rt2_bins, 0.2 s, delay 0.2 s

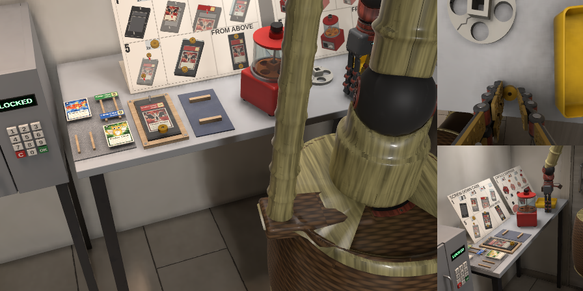R 489 -157 26, -1 1 -100, 35 -94 -1, 22. Camera -567 368 775, 75 -10 -65, -13 -99 0

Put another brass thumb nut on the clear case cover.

0 141 143 154 128 128 130 220
